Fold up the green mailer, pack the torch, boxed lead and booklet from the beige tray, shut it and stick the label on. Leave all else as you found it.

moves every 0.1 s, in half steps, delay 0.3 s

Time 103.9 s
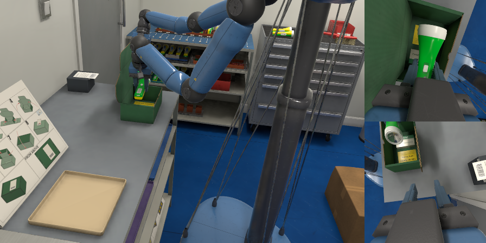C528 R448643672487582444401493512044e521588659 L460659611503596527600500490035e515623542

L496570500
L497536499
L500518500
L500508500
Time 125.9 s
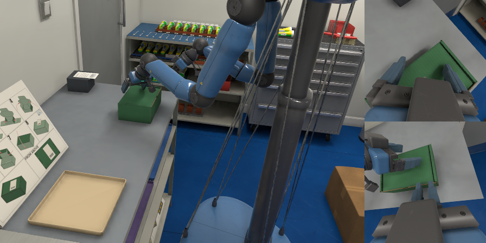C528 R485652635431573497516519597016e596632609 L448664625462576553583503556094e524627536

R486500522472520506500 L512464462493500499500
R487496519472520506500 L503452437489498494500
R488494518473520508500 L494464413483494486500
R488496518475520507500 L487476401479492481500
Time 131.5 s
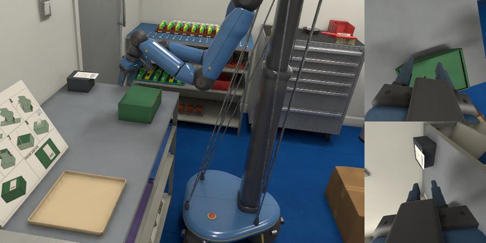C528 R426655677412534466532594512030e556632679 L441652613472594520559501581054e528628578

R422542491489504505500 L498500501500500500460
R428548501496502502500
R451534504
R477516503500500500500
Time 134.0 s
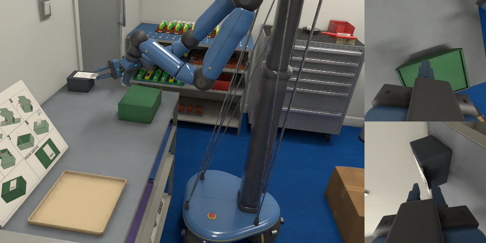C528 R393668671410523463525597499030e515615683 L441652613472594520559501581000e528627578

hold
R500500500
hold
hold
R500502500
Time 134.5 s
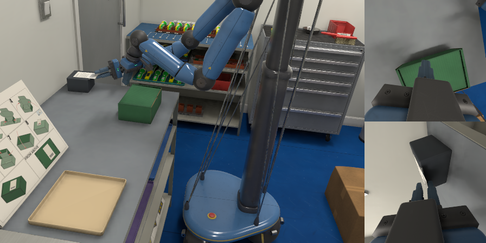C528 R393668671410523463525597499002e515615683 L441652613472594520559501581000e527627578

R500494500
R497480499499500494500
R495462498498500490500
R500442496500500489500
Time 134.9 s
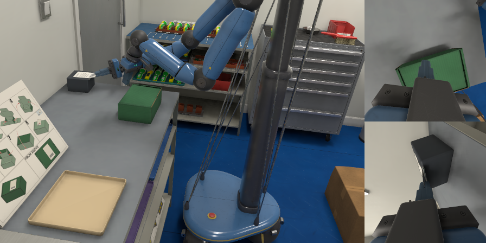C528 R393667671410523463525597499000e516616683 L441652613472594520559501581000e528628578

R513424490500500491500
R527418482499502494500
R545428469498504495500
R562446457498504495500
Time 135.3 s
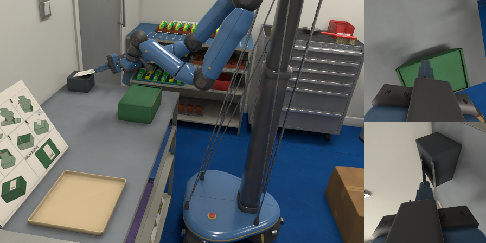C528 R393657670412529463532595498000e523620682 L441652613472594520559501581000e527627578

R572470446499504494500
R579488441499502494500
R581496440498502495500
R581500440498502495500
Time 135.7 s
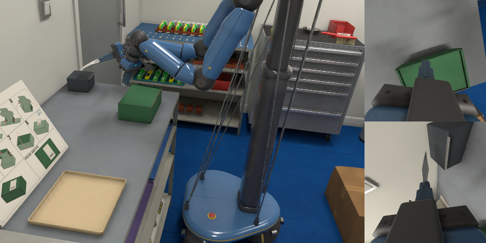C528 R404643663412533465536593497000e538628677 L441652613472594520559501581000e527627578

R581502440500502496500
R581502440500502496500
R583500439498502495500
R583500439498502495500
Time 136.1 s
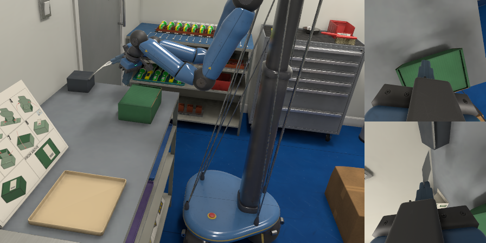C528 R422642650413537467541591495000e555632674 L441652613472594520559501581000e527627578

R581500440499502494500
R581500440499502494500 L501498487503504501500
R581502440498502495500 L504498455507514506500
R581502440498502495500 L507498427509524509500
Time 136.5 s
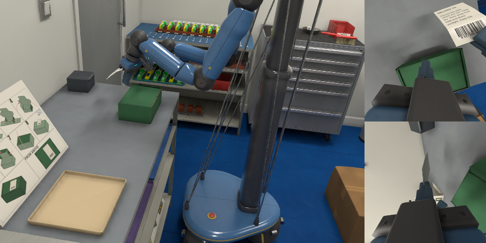C528 R441642637414540469544590494000e569633676 L441652613472594520559501581000e527627578

R580500438499500494500 L509498417511526510500
R569506448500500496500 L509498415511526510500
R536520473 L509498417511528510500
R508528494499500498500 L507498431509522509500
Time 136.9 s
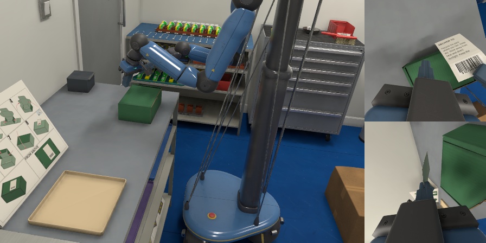C528 R459642624415544470548587492000e578633681 L442652602471591528569500572000e533630572

R498518501 L503500466504510505500
L499500494
hold
L500498500
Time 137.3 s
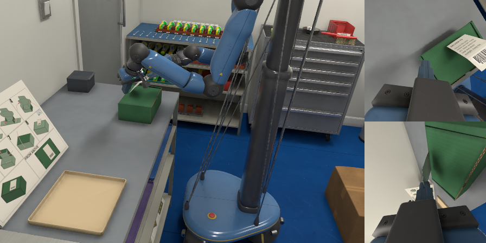C528 R466646619416545471549587492000e579632683 L444651585470586540580500559000e536630567

hold
hold
R499498498
hold
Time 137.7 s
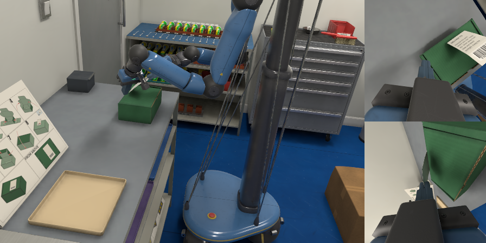C528 R466647619416545471549587492000e579632683 L444651586470586540581500559000e535630567

hold
R499516503 L504506540496502495500
R497534503 L510512577490502491500
R508544503 L512512591488500492500
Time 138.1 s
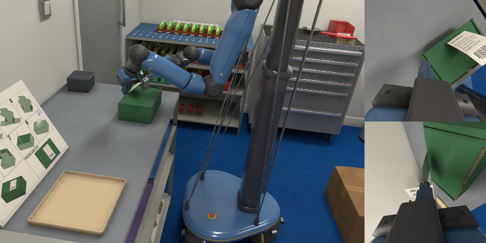C528 R466646619416545470550587492000e579632683 L444651585470586540581500559000e535630567

R520548500 L512512591488500492500
R521548497 L513514588488500492500
R516540497 L514518586490500491500
R508522499 L513532579493500494500
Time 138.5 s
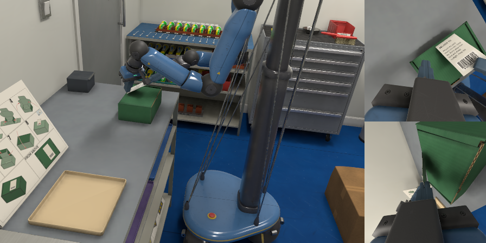C528 R467654619416545471550587492000e581632685 L445654601475591534581500559000e533630572

R504508498 L512544567
L509540540
L505528511
L502520499
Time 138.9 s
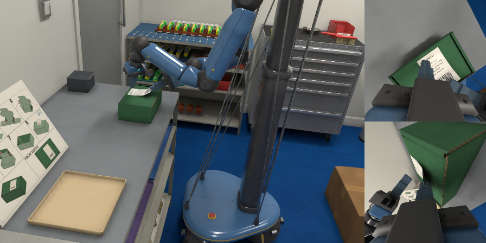C528 R470661619416545471549587492000e582632686 L448658618480594528581500559000e531629577

L501516497
L501516497499502498500
hold
L499514498499500498500
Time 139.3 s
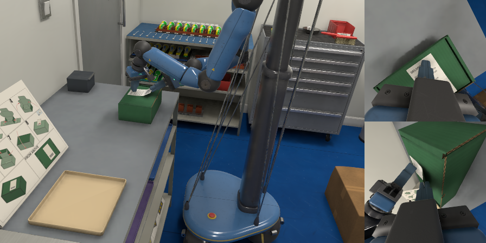C528 R470661619416545471549587492000e582632686 L449665623479594528581500559000e533629578

hold
R500498500500500500513
hold
R500500500
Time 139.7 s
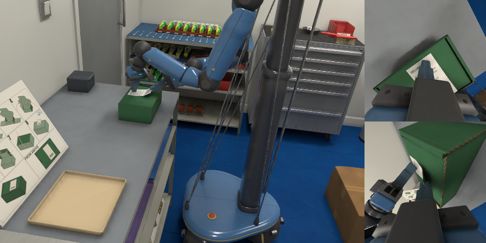C528 R470661619416545471549587492000e582632686 L449665623480594528581500558000e533629578

hold
R502500499
R511494504
R522486510
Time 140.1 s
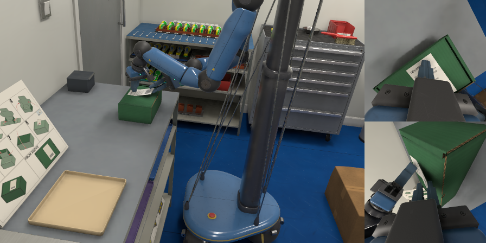C528 R470661619416545471549587492013e582632686 L449665623480594528581500558000e533629578

R534480513
R539476520
R533472549
R525470581 L501512497
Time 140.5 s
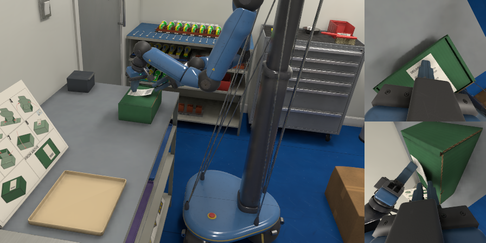C528 R475658621416545471549587492013e585631690 L449665623480594528581500558000e533629578

R524468594 L501498497
R525466596 L505486498
R524468594 L533484494
R523470586 L562494488
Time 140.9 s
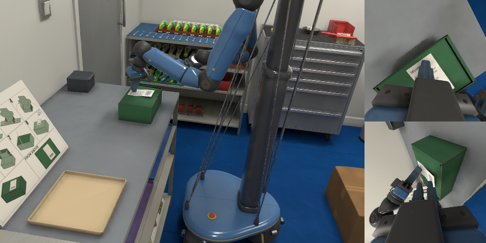C528 R482652636416545470550587492013e600626694 L449665623480594528581500558000e533629578

R517476554 L550510489
R508490518 L520526496
L500524500
hold
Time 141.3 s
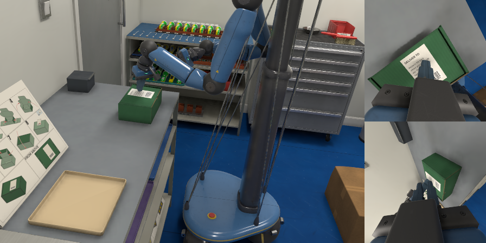C528 R487645654416545471549587492013e615620683 L458664622480594528581500558000e540631576

L496500502
L500484500
L526482495
R500498500 L561492489
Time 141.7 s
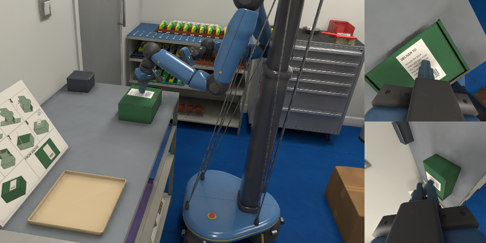C528 R487645654416545471549587492013e616620682 L459665622480594527581500558000e541631575

L555510491
L524526496
R500500500 L502524499
hold
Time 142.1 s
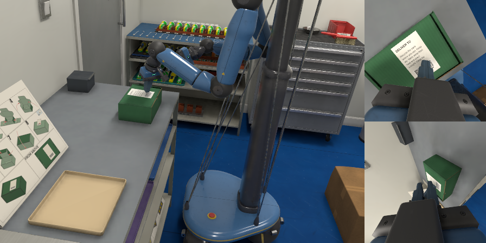C528 R487645654416545471549587492013e616620682 L466663620480594528581500558000e546632574

hold
hold
hold
R496502500
